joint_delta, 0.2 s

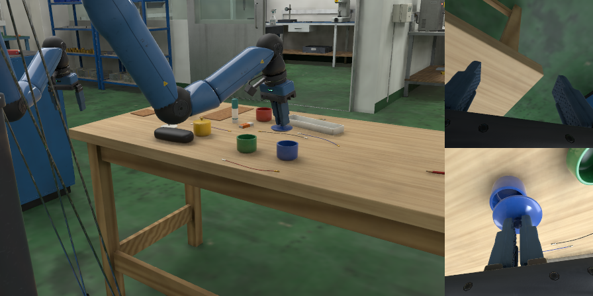R joints 31 21 97 3 -104 -9, 532 -474 120, 24 -9 -97, 36 93 1, 10. L joints 18 6 117 1 -113 -4, 463 335 107, 18 4 -98, -23 97 0, 94. Torso joints 676. Base. Camera -650 -924 451, 83 46 -31, 48 -88 -3

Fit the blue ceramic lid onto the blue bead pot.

R514508487499507493490 L501500500500500500500
